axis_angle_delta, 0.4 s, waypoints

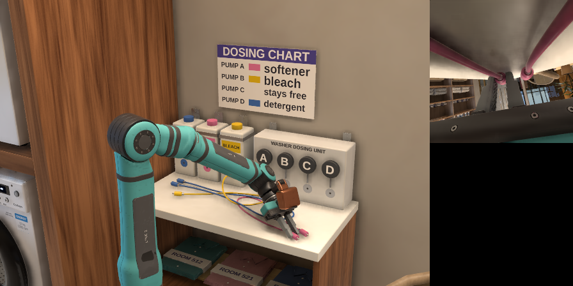R 473 -279 17, -27 -74 -61, 94 -34 0, 16. Camera -843 -1021 859, 74 59 -33, 62 -78 -3

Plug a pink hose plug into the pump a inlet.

position: 0.9 1.3 3.0; rotation: 0.01 0.03 1.00 4.9; gripper: 0.0
